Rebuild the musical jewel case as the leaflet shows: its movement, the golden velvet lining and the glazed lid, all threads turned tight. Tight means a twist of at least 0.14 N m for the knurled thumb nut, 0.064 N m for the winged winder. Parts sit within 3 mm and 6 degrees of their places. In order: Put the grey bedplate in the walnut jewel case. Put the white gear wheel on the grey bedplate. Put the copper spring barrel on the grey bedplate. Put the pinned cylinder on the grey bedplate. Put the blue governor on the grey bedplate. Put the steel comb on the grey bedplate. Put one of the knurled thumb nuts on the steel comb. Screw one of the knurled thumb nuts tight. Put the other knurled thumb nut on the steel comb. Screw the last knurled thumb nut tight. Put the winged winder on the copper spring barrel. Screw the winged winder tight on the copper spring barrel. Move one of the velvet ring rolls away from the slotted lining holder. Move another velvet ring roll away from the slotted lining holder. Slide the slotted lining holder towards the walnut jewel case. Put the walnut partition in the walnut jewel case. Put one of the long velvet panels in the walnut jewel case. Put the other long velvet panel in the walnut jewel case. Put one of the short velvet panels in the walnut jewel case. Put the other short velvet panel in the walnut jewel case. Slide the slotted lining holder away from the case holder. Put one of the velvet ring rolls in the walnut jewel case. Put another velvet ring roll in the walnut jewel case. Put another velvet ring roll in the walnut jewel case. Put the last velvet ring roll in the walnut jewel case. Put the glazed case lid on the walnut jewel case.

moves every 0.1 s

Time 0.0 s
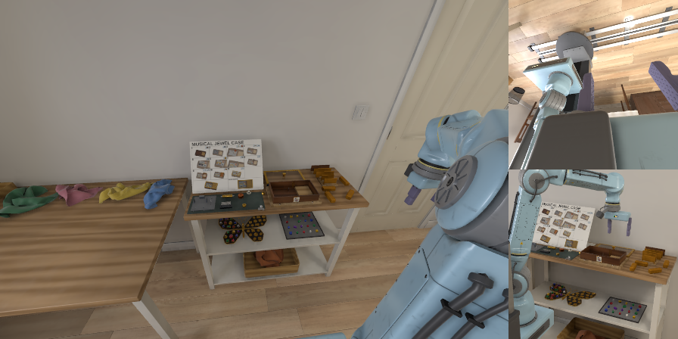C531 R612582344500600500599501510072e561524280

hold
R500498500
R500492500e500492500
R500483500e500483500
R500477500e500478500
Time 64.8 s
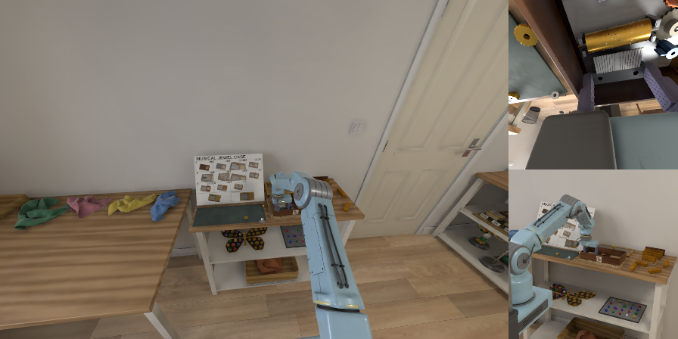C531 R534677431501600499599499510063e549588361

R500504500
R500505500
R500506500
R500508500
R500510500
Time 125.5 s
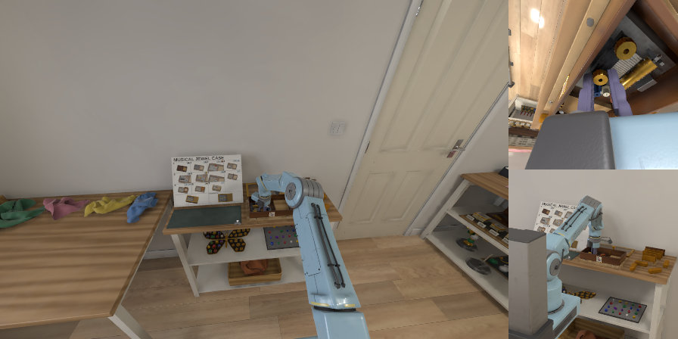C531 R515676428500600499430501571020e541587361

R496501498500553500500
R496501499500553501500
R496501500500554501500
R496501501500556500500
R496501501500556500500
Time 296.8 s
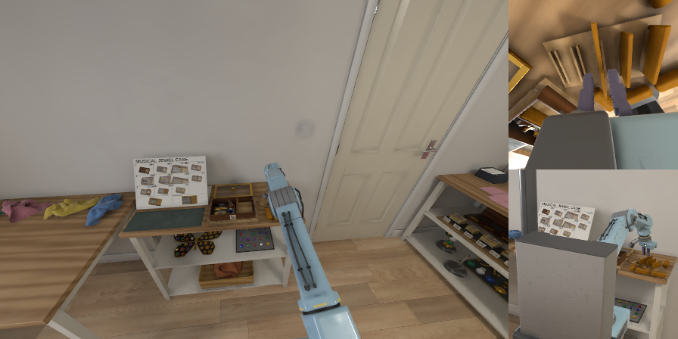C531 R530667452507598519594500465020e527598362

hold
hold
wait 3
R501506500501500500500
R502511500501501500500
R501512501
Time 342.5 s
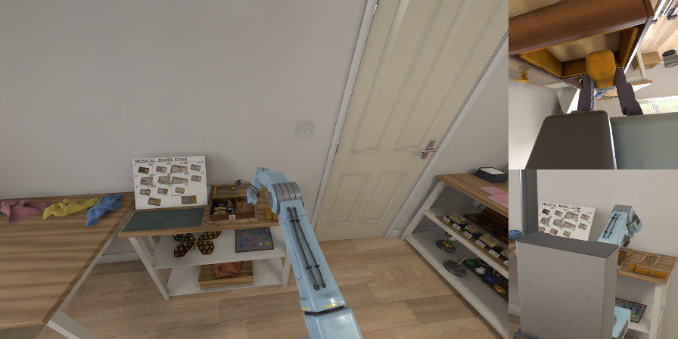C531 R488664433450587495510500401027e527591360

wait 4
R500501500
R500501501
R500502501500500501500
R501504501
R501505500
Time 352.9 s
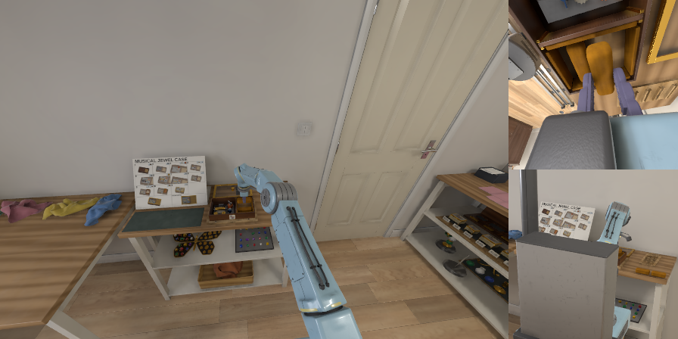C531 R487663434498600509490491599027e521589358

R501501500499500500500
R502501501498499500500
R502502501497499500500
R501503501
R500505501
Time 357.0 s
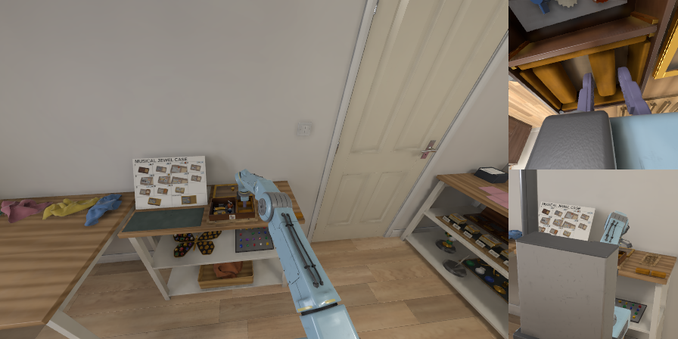C531 R488675437498600506489494599033e519602361

hold
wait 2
R501488500
R504477499500500500503
R514475496500500500503
R525481494
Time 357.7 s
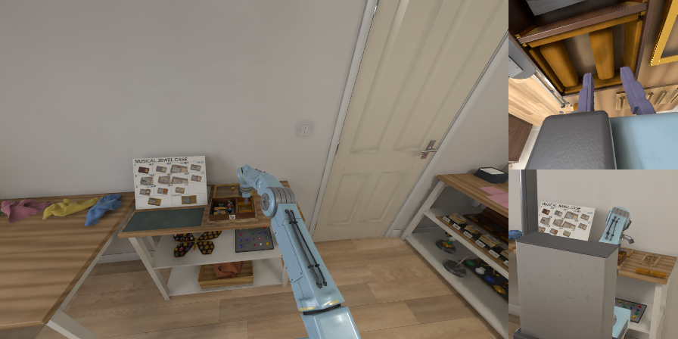C531 R490667436499600506489494599036e522596360

R537491492499500500500
R544500489499500499500
R549505488499500499500
R549506488499500500500
R548507489498500500500
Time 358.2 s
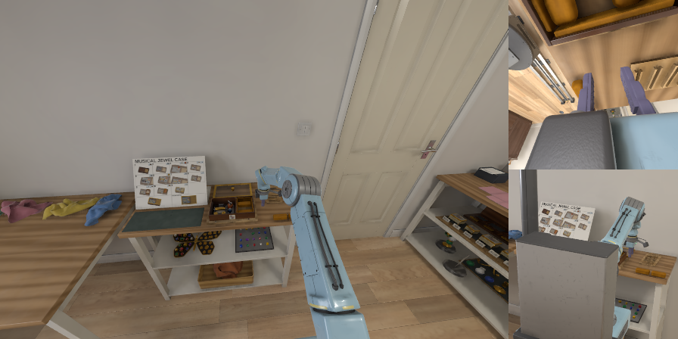C531 R516667430499600504489496599036e538582358

R548508489
R548507488
R548506488499500499500
R548507489498500499500
R548508489
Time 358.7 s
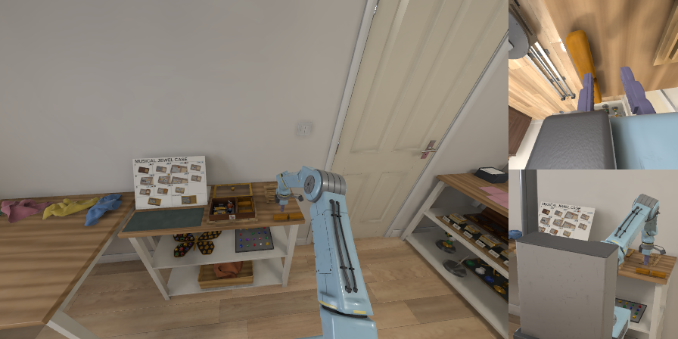C531 R542671424500600501489499599036e554577356

R547507489499500500500
R544505489499500500500
R534505492
R523504495
R511502497
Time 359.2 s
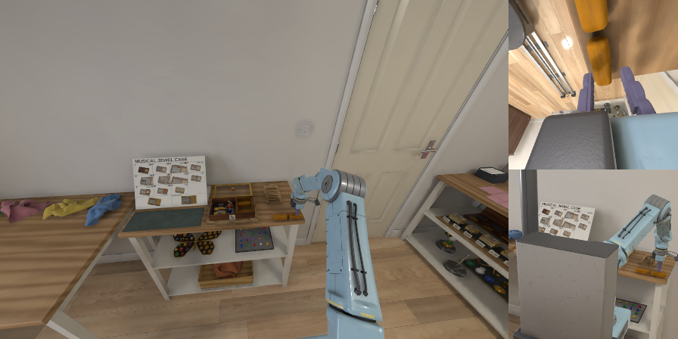C531 R561674420500600500489500599036e567576353

hold
hold
hold
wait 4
R499505498
R498510497499500500500
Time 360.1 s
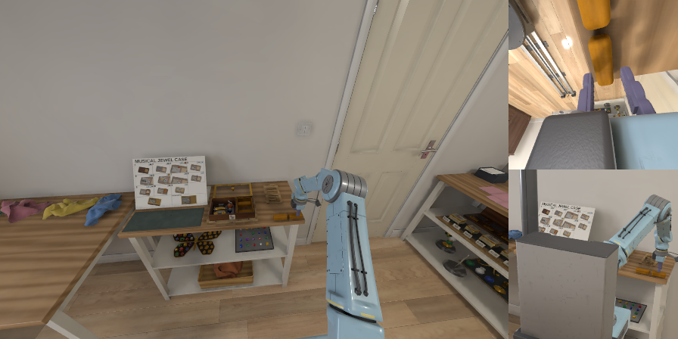C531 R561675419500600500489500599036e567576353

R498511498
R499509500
R500505501
R500502502
R500500502
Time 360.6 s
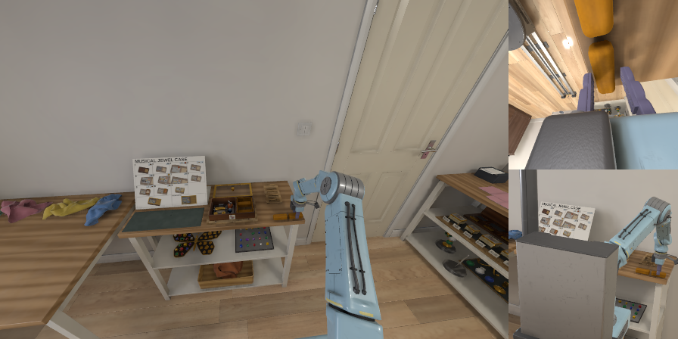C531 R560678420500600499489501599036e567578354

hold
hold
R500500500500500500482
hold
hold
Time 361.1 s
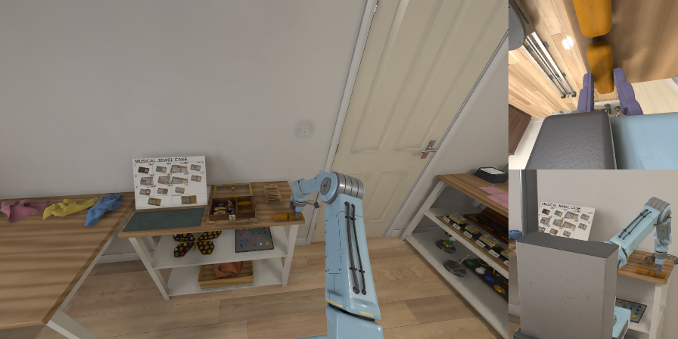C531 R560678420500600499489501599027e567578354

hold
hold
hold
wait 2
R499488500
R497476500
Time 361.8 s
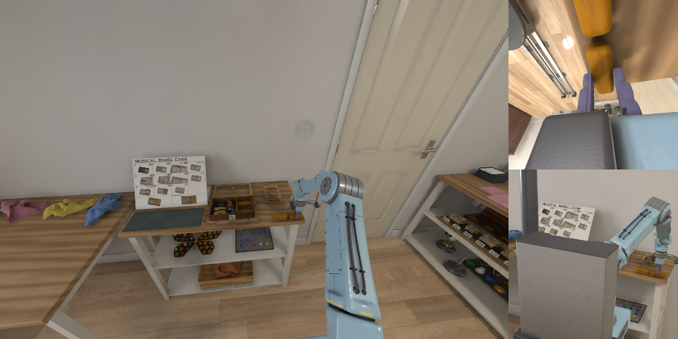C531 R560676420500600499489501599026e567577354

R487470501
R475472503
R462479506
R455488507
R451494507
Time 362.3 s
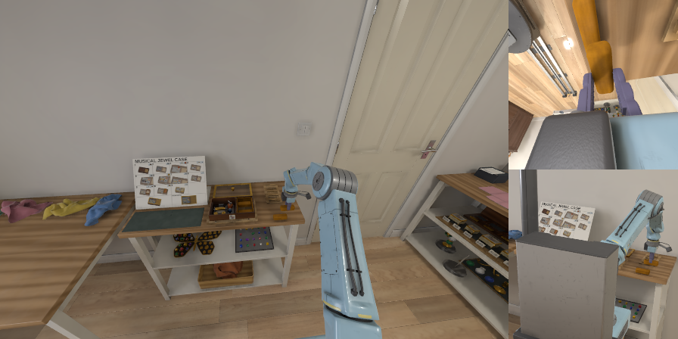C531 R545664422500600499489501599026e557572352

R451495507
R450495507
R450496507
R450496507501500500500
R450495507
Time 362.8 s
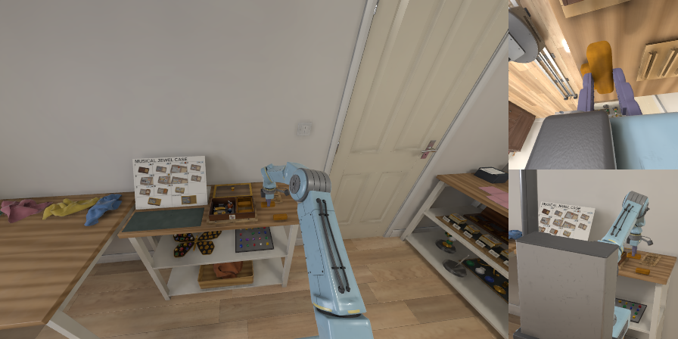C531 R518661426500600500489500599026e541575355

R450495507
R451496507
R453499507
R458501506
R472506504
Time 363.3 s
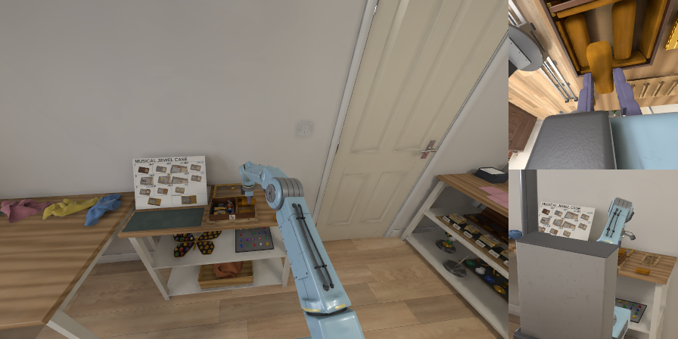C531 R495660429500600500489500599026e524585357

R484509503
R495507502
hold
R500500499
hold
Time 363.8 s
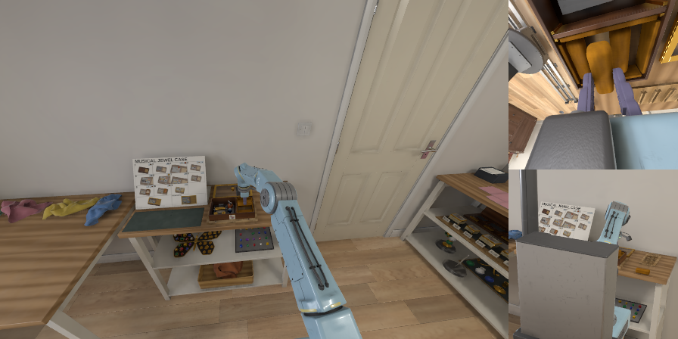C531 R488663430500600500489500599026e521589358

hold
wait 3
R500500500498501500500
R499502500
R499505500
R500505500
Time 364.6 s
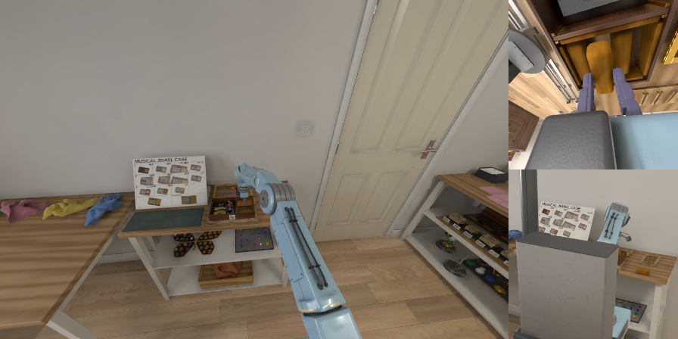C531 R488664430500600498490502599026e520590358

R501505500
R500506500
R500506500
R500505500
R500505500
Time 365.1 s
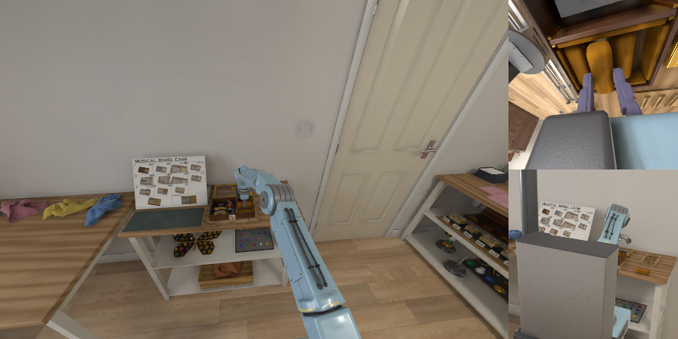C531 R488667430500600498490502599026e520592359

R500505500
R500506500
R500505500
R500505500
R500505500
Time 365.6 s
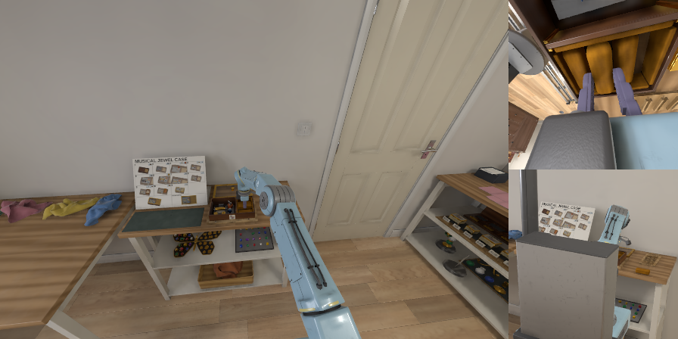C531 R488669430500600499490502599026e520593359

R500506500
R500504500
R500502500
hold
hold
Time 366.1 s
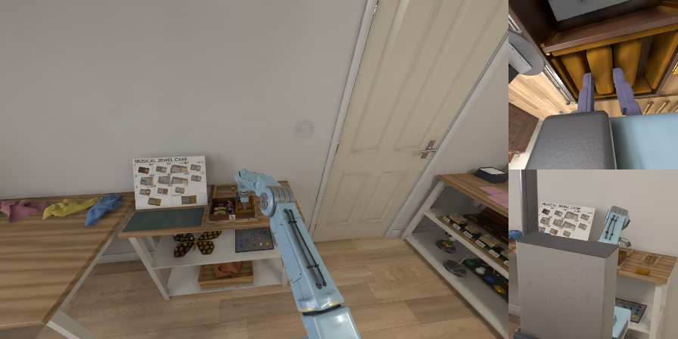C531 R488671429500600498490502599026e520594360

R499500505
R499500509
R499500511
R500500511
R499500511
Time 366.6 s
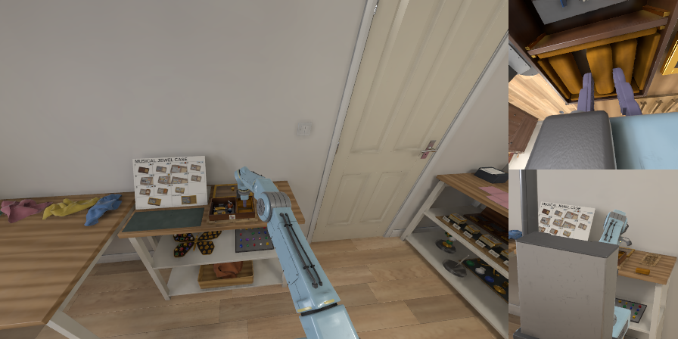C531 R488671434500600498490502599026e518601361

R499500509
R499500505
hold
R500500500
R500500499
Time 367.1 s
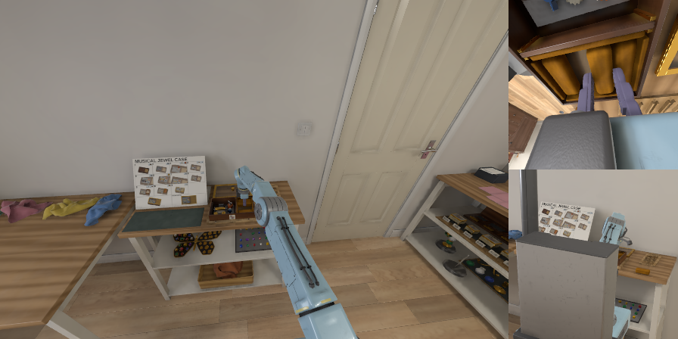C531 R488671436500600498490502599026e516607362

hold
hold
hold
R500500500500500500510
R500500500500500500506
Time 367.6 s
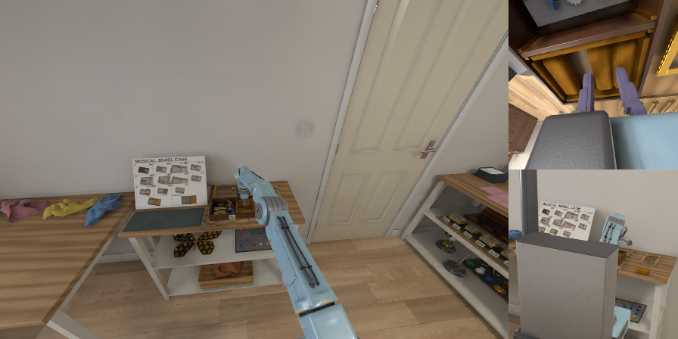C531 R488671436500600499490501599034e516607362

hold
hold
hold
R500500499
R500500498
hold
